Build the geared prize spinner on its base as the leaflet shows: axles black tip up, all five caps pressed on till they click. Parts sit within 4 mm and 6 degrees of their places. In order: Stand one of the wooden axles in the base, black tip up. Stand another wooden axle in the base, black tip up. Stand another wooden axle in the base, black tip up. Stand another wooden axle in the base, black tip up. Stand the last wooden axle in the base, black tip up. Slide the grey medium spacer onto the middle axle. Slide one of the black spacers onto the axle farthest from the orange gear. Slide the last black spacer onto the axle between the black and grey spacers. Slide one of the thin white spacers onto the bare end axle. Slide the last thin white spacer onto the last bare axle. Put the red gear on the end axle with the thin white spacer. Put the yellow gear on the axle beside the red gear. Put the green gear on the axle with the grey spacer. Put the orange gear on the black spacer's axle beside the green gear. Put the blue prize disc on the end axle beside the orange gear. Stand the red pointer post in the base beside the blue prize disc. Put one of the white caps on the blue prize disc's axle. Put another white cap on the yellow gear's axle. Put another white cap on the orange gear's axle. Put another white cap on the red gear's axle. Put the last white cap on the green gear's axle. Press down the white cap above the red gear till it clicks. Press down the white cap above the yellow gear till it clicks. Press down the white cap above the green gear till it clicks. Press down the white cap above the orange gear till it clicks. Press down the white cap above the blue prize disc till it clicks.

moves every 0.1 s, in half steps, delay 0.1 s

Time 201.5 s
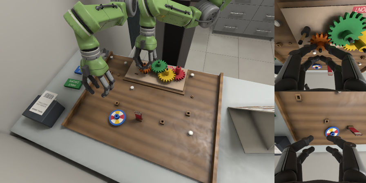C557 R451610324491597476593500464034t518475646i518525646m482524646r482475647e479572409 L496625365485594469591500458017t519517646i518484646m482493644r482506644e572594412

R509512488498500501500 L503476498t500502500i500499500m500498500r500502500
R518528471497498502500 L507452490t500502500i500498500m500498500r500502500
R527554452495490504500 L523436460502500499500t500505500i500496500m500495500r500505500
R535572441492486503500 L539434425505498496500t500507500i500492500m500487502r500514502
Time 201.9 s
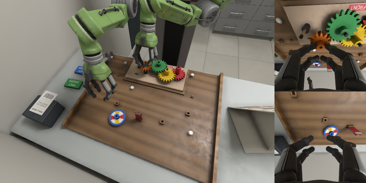C557 R453615320490596474594500465034t518475646i518525646m482524646r482475647e480573408 L497619364485594469591500458021t519520647i518482647m482491644r482508644e571592411

R536576438490486503500 L552448396505496496500t500505500m500487502r500515502
R534568442490486503500 L559464383506494498500t500502500m500489502r500512502
R526550455492490503500 L564480376508494497500
R520532470494494502500 L563488377506494495500r500503501
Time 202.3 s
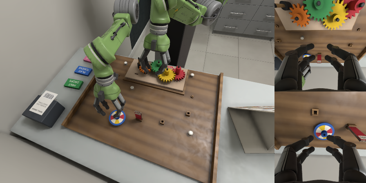C557 R460630307492595469597500475034t518475646i518525646m482524646r482475647e482577403 L508609342488595473592501461034t519525647i518475647m482477646r482523646e568586404

R509514486 L558496388503496498500m500498500
L550502404502496499500r500501500
L537506429
L523508455
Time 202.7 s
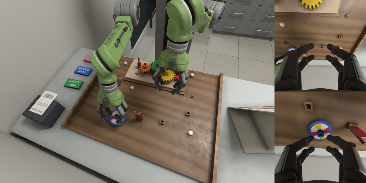C557 R462633304492594467597500476034t518475646i518525646m482524646r482475647e483577400 L519609320490597476593501463035t519525647i518475647m482475646r482524647e566583392

R501498502 L512506479499500498500
L504502495
hold
hold
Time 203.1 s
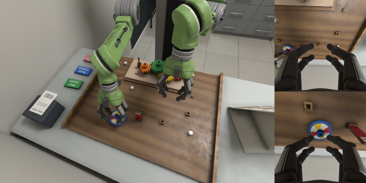C557 R462633304492594467597500476034t518475646i518525646m482524646r482475647e483577401 L521610315491597476593500463035t519525647i518475647m482475646r482525647e566582388

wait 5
L500498503
hold
L500498503
hold
hold
R501510502
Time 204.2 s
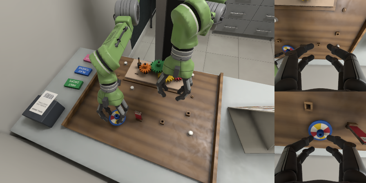C557 R462633304492594467597500476034t518475646i518525646m482524646r482475647e483577400 L521610315491597476593500463035t519525647i518475647m482475646r482525647e566583388

R501522502
R501524502
R501514502
hold
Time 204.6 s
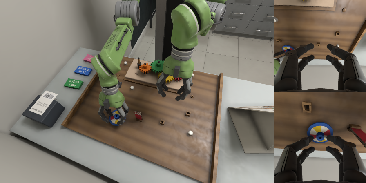C557 R462636304492594467597500476034t518475646i518525646m482524646r482475647e483578400 L521610315491597476593500463035t519525647i518475647m482475646r482525647e566583388

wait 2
Rt500502500i500498500m500498500r500503500
R501500502t500508500i500493500m500493500r500508500
Rt500506500i500495500m500495500r500505500
Rt500504499i500494499m500494499r500506498
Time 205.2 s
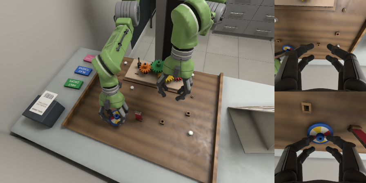C557 R462637304492594467597500476029t518478646i518523646m482522646r482478647e483579400 L521610315491597476593500463035t519525647i518475647m482475646r482525647e566583388

Rt500506498i500490497m500490497r500510497
Rt500503499i500494499m500494499r500506498
R500498503
Rt500503499r500501500
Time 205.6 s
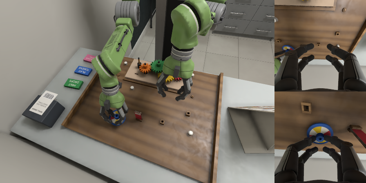C557 R462637304492594467597500476018t518483646i518517645m482513644r482487644e483579400 L521610315491597476593500463035t519525647i518475647m482475646r482525647e566583388

Ri500496499m500499500r500501500
Rt500504499r500502500
Ri500495499
Rt500504499i500494498m500498499
Rr500502500
Rt500505499i500493498m500498499
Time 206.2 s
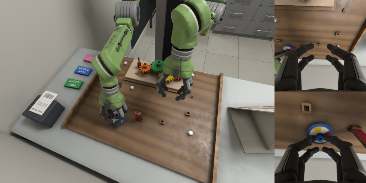C557 R462637304492594467597500476018t518483646i518517646m482512645r482489644e483579401 L521610315491597476593500463035t519525647i518475647m482475646r482525647e566583388

Rm500498500
Rm500498500r500502499
Rt500506498i500492497r500502499
Ri500491497m500498499r500503499
R501494502t500506498m500498499 Lt500503500i500497500m500497500r500503500
R502478506i500490497
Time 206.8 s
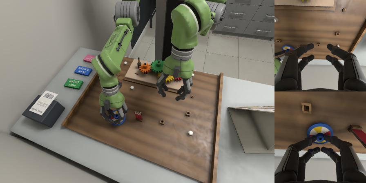C557 R462637304492594467597500476017t518484646i518517646m482509644r482492643e483579401 L521610315491597476593500463035t519525647i518475647m482475646r482525647e566583388

R506456518500504500500t500507498m500498500 L497500502r500503500
R518440547500510500500r500501500 L478506494
R529436578500516500500i500489496m500498499r500502499 L452512483502500499500
R536442603500520500500t500508497i500488496m500497499r500504499 L417522470506500498500
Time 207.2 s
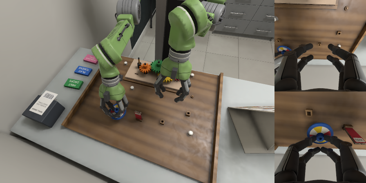C557 R464628310490594467596500472016t518484646i518516646m482507644r482493644e484579404 L518612314491597476593500463040t519528647i518472647m482472646r482528647e565583388

R538450614502526499500t500509497i500487495m500496498r500504498 L391530462508500497500
R540458615502530499500t500510496i500486495m500495498r500505498 L383532458508500497500
R540464615502532499500 L393528461507500500500
R541468617503532500500 L418520472
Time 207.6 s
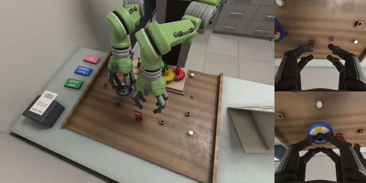C557 R472618332484593468589500454016t518484646i518516646m482507643r482494643e490582423 L497618306494598482593499463040t519528647i518472647m482472646r482528647e551577376

R543470620504534499500 L447512483501500502500
R544472622504532499500e512498589 L475506494e483486488
R544476622502528499500 L493500498e494492495
R542484611502522499500e500496586
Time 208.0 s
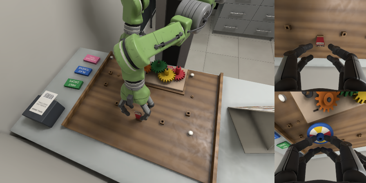C557 R480612357478594473577500436016t518484646i518516646m482507643r482494643e493581443 L487621303494599484593500463040t519528647i518472647m482472646r482528647e542570369

R536492598503518500500e494500572 Le500498497
R525502574504512499500e493502553
R517506550e494504535 Le500496500
R509506526
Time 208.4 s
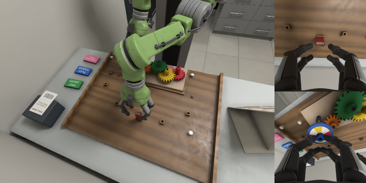C557 R486610375475594476569499428016t518484646i518516646m482507643r482494643e492581459 L487620303494598484593500464040t519528647i518472647m482472646r482528647e542570369

hold
hold
hold
hold
hold
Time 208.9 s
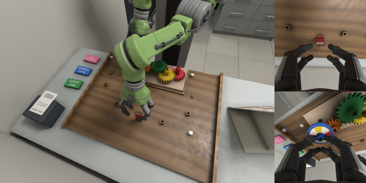C557 R487611376476594477569500428016t518484646i518516646m482507643r482494643e492582461 L487621303494598484593500463040t519528647i518472647m482472646r482528647e542570369

hold
hold
R503500500
hold
R504500502 L503498500
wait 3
R503502500498490501500 L499504496500502500500
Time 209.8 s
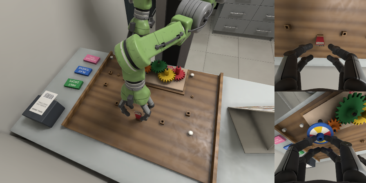C557 R487611376476594477569500428016t518484646i518516646m482507643r482494643e492582461 L487621302494598484593500463040t519528647i518472647m482472646r482528647e542570369

R503506500498480501500 L497510492
R501510502498484501500 L497520492
R501510502 L499528496
R501512502 L500528500
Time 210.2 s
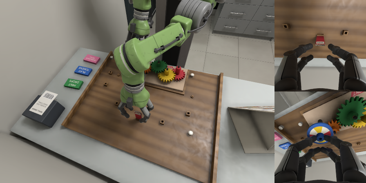C557 R487612376477594474575500434016t518484646i518516646m482507643r482494643e492584463 L486623301494599484593500463040t519528647i518472647m482472646r482528647e541569368

R503512500 L502520503
R501508502
L504502502
hold
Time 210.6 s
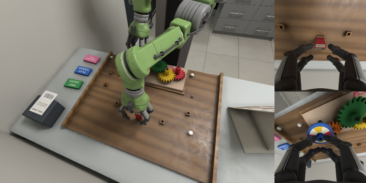C557 R487615376477594474576500435016t518484646i518516646m482507643r482494643e492584464 L486627301494599484593500463040t519528647i518472647m482472646r482528647e542571368

hold
R501514502 Lt500497500i500503500m500503500r500497500
R501530502 L501498502t500491500i500508500m500508500r500492500
R502538503 Lt500498500i500502500m500502500r500498500
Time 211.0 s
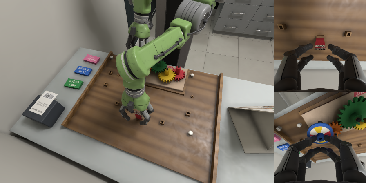C557 R487617376477594474576500434016t518484646i518516646m482507643r482494643e492585464 L486628301494598484593500463037t519527647i518473647m482473646r482527647e542571368

R502536503 Lt500495498i500508498m500508498r500492498
R501526502 Lt500496500i500504500m500503500r500496500
R501516502 Lt500496500i500504500m500504500r500496500
Lt500502501i500498501m500503501r500497501
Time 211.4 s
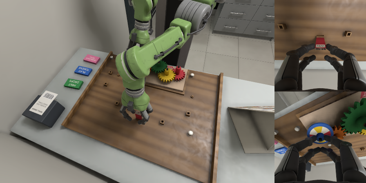C557 R487623376477594474576500434016t518484646i518516646m482507643r482494643e491587466 L486627301494598484593500463026t519521646i518479646m482480646r482520646e542571368

R501502502 Lt500499500i500503499m500501500r500498500
Lt500495498i500509497m500506498r500494498
Lt500490497i500514496m500511496r500489496
Rt500507498i500489496m500497499r500503499 Lt500490497i500514496m500511496r500489496
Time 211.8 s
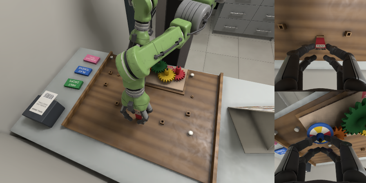C557 R487624376477594474576500434016t518485646i518516646m482507643r482494643e491587466 L486627301494598484593500463025t519520646i518480646m482484645r482516645e542571368

Rt500502500i500496499m500499500r500501500 Lt500490497
R501500502t500499500i500501500m500501500r500499500
Rm500501500r500499500
R501498502t500498500i500502500m500502500r500498500 Li500514495
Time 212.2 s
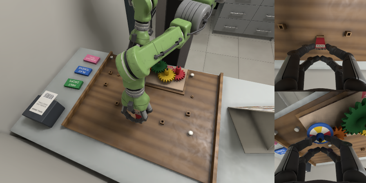C557 R487624376477594474576500434018t518483647i518518646m482508644r482493644e491587466 L486627301494598484593500463023t519520646i518480646m482492642r482507642e542571368

R500480503500502500500t500498500i500502500m500503500r500497500
R495458506500506500500t500494500i500506500m500508501r500492501
R474452519498518501500t500493500i500507500m500513502r500487502e503496498 L501498502e499496498
R451462535498532501500t500495500i500505500m500512502r500487502e506500508 Le499500498
